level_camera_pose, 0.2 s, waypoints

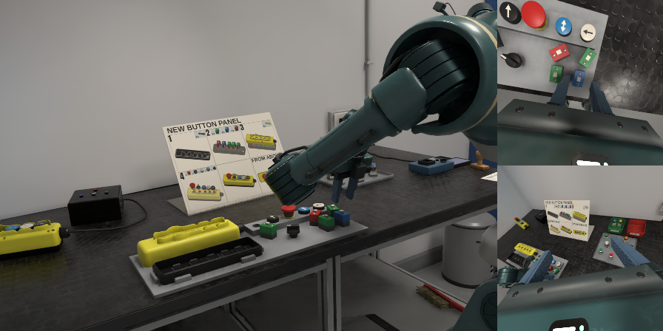R 454 24 1270, -78 44 44, 50 1 87, 110. L 226 367 1075, -13 96 26, 88 0 47, 38. Base. Camera 459, -2 24 97, 100 7 0
R614506567422544544550501587110 L556592519487596526588500547038 B500500500

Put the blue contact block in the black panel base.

L557593519487596526588499547038
